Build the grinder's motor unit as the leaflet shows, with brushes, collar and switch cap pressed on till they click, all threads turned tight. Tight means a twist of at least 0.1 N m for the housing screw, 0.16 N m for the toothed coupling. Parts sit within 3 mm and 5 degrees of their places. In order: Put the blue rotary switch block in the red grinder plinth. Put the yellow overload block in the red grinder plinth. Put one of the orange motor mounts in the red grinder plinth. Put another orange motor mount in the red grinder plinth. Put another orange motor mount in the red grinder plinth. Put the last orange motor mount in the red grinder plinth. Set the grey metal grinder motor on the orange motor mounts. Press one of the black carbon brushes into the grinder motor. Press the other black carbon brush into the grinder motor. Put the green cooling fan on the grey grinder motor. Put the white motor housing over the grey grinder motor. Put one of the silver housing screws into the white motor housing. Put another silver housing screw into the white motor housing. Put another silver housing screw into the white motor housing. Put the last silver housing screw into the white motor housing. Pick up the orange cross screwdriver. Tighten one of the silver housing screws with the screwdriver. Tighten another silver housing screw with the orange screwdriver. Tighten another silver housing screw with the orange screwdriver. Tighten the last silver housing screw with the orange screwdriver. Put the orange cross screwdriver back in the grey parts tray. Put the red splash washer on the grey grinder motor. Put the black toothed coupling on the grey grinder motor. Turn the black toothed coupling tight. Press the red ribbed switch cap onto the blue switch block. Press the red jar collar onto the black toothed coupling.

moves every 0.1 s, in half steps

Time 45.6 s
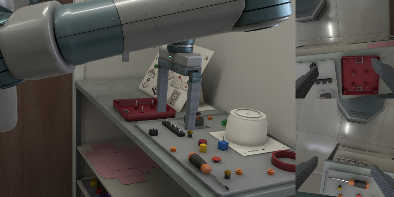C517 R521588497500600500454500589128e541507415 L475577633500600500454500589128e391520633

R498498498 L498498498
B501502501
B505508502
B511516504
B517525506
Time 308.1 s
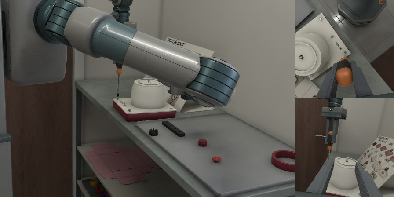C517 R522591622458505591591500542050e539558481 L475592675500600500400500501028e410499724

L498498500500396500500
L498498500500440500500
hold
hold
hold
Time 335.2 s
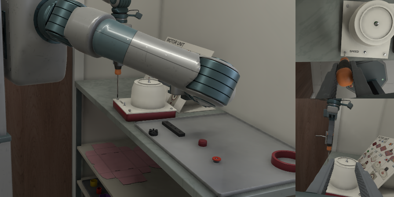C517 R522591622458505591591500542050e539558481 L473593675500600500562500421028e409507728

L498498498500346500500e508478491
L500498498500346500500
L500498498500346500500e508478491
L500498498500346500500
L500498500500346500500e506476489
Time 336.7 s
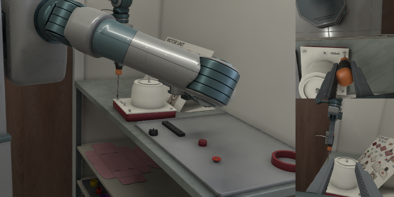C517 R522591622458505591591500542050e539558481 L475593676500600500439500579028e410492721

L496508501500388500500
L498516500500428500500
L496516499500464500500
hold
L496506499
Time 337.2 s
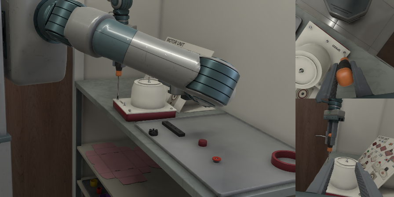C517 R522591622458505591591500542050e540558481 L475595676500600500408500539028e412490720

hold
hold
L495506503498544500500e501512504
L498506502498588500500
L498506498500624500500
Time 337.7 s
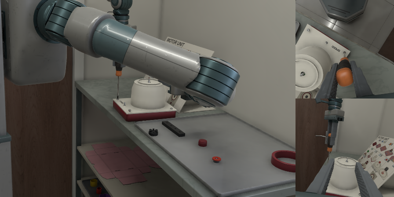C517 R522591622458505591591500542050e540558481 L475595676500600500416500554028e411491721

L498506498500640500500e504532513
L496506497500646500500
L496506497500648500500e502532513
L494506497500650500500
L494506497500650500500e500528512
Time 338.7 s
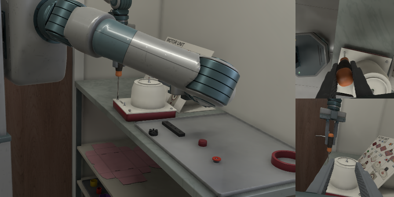C517 R522591622458505591591500542050e540558481 L474595675501600500581500559028e410501725

L491504502500650500500e501526506
L493504503500650500500e501524506
L494504501502648500500
L493504503502648500500
L493504503502648500500e503526507
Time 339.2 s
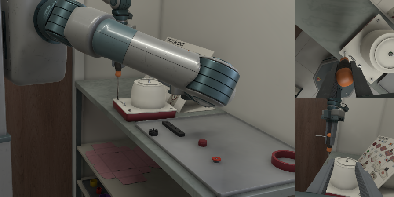C517 R522591622458505591591500542050e540558481 L474595675500600499593499464028e409505727

L495504505500650500500
L495504505500650500500e501524506
L497504506500650500500
L497504506500648500500e501518504
L498504502502648500500
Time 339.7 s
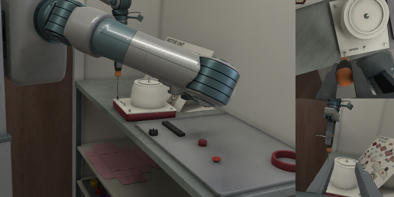C517 R522591622458505591591500542050e539558481 L474595675500600499520499402028e409509728

L497502506500638498500
L495496503500590498500
L497488504500528500500e498496500
L496486499502458500500e503480494
L496486497502404500500e505476493
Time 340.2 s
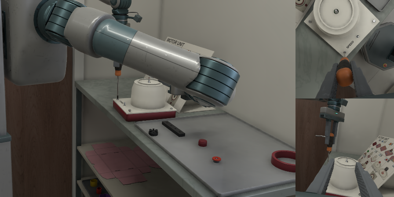C517 R522591622458505591591500542050e539558481 L474594676500600499472499404028e408510728

L497492493502370500500e505480495
L498496498500354500500e503482494
L498498498500348500500
L498498500500348500500e503480492
L498498498500348500500
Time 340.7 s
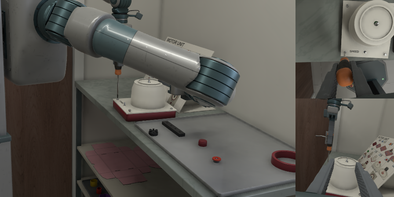C517 R522591622458505591591500542050e539558481 L474593675500600500561500421028e409506727

L498498498500348500500e506478491
L498498498500346500500
L498498498500346500500e508476489
L500498498500346500500
L500498500500346500500e508476489
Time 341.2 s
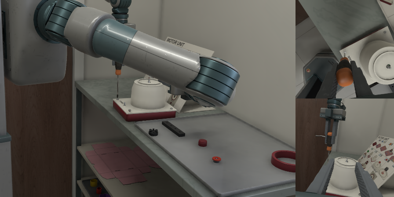C517 R522591622458505591591500542050e539558481 L474593675500600500599500513028e409501725

L500498500500346500500
L500498502500346500500e506474487
L500498502500346500500
L500498502500346500500e506474487
L498496502500346500500
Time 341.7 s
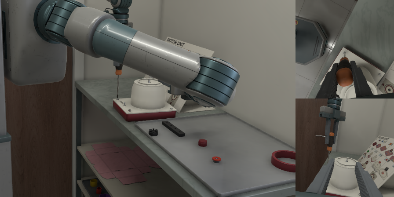C517 R522591622458505591591500542050e539558481 L474593675500600500539500592028e410496723

L498498502500346500500e507472485
L498498502500348500500
L497498506498348500500e505470483
L497498506498348500500
L496500501500352500500
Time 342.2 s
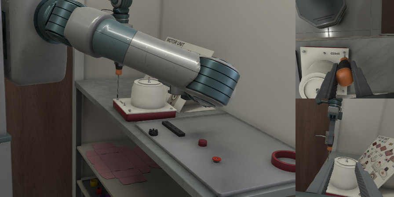C517 R522591622458505591591500542050e539558481 L475593676500600500440500580028e411490720

L496508501500386500500
L496516499500428500500
L496516499500464500500e507514505
hold
hold
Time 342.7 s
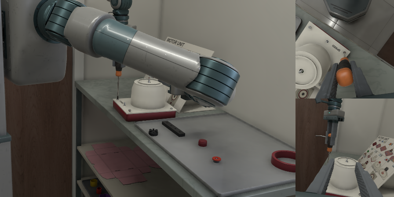C517 R522591622458505591591500542050e540558481 L474595676500600500408500540028e412489719

hold
hold
hold
L496506501498546500500
L496506499500590500500
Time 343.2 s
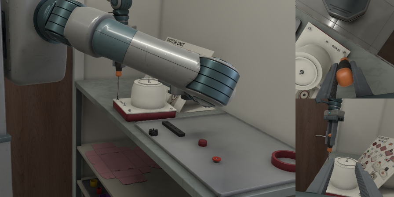C517 R522591622458505591591500542050e540558481 L474595676500600500412500548028e412489720

L496506497500626500500e501532514
L496506497500640500500
L498506498500646502500e504532513
L498506498500648502500
L496506497500648502500e502530513
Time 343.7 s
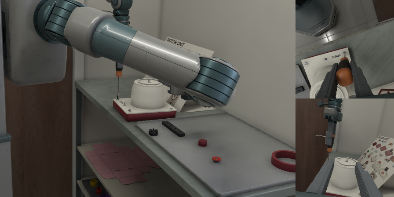C517 R522591622458505591591500542050e540558481 L475595675500600500487500599028e411495722

L494506497500648500500
L494506501498648500500e498528512
L492504499500650500500
L492504501500650500500
L492504501500650500500e501526508
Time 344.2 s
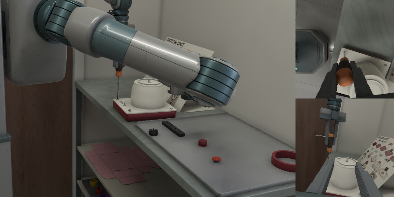C517 R522591622458505591591500542050e540558481 L474595675501600500576500565028e410500724

L491504502500648500500
L493504503500648500500
L492504501502648500500e503526507
L494504501502650500500e503524507
L493504503502650500500
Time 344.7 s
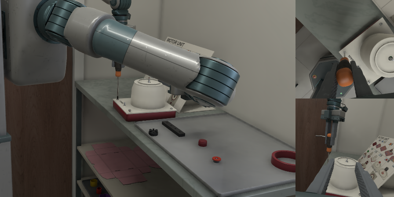C517 R522591622458505591591500542050e540558481 L474595675501600499596499473028e409504726

L498498500500464500500e502496498
hold
hold
hold
hold
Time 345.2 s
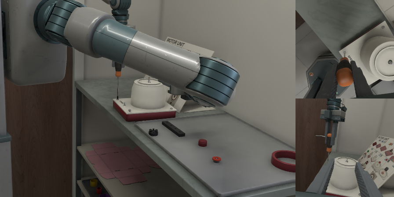C517 R522591622458505591591500542050e540558481 L474595675501600499600499493028e409504726

hold
L498498500500496500500
L498496500500504500500
L498490500500508500500
L498482500
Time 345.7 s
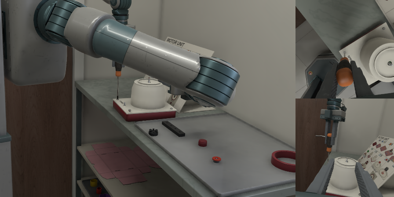C517 R522591622458505591591500542050e539558481 L474594675500600499600500494028e410503726

hold
hold
L496494501
hold
hold
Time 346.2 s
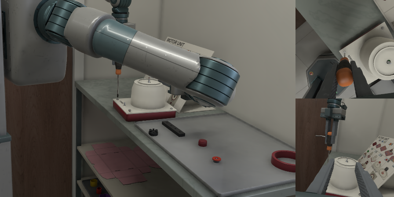C517 R522591622458505591591500542050e539558481 L474593675500600499600500492028e409502726

hold
L503484484500496500500
L510472465500488500500
L524470435500476500500
L533478406500466500500e584466452
L542488384500458500500e607466438
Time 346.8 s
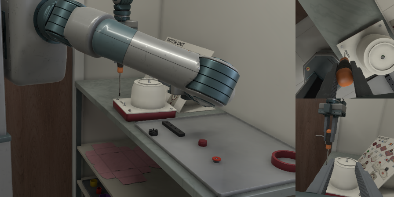C517 R522591622458505591591500542050e539558481 L477589667500600499600500503028e416499722

L547494374500454500500e617466426
L549498369500454500500e618472420
L545502374500456500500e611478417
L537510397498462500500e591488427
L526518423498464500500e569498444
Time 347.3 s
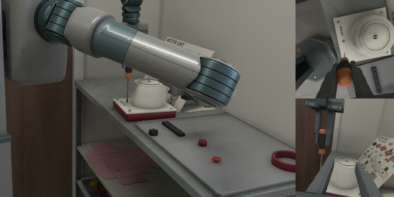C517 R522591622458505591591500542050e540558481 L487589643500600500595500532028e438492706

L515516454498436500500
L506512477500400500500
L500504490500370498500e509470473
L498500498500356500500e501460472
L496498499500352500500
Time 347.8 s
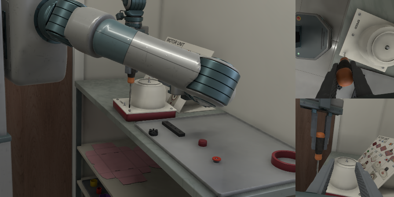C517 R522591622458505591591500542050e540558481 L489592637500600500556500583028e443488699

L498496500500350500500
L498496500500348500500e500454465
L498498502500348500500
L498498502500348500500
L498498502500348500500e500450455
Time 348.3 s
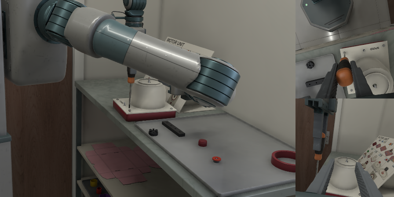C517 R522591622458505591591500542050e540558481 L489592637500600500458500591028e443479693

L494498499500348498500
L494498499500348498500
L494498499500348498500e499446439
L497496504498354500500e499448437
L497496504498394500500
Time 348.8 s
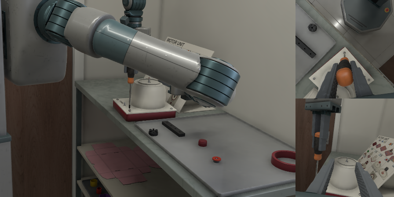C517 R522591622458505591591500542050e540558481 L489592637500600500401500511028e442468681

L500496502500438500500
hold
hold
hold
hold
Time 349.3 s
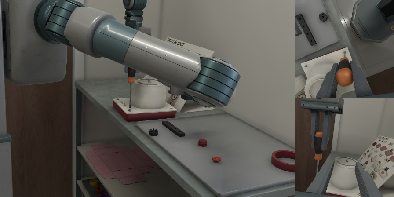C517 R522591622458505591591500542050e540558482 L489592637500600500401500484028e442465677

L496502501
L496508501
L496516501
L498520502500508500500
L498516500500546500500
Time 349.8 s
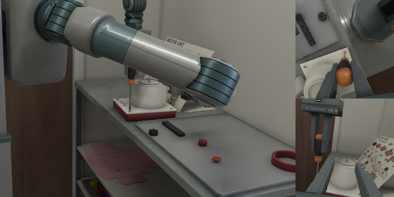C517 R522591622458505591591500542050e540558481 L489594637500600500401500486028e443466677

L498510500500590500500
L500508502498626500500e505558564
L498508502498642500500
L498508502498650500500
L498508500498652500500e506566558
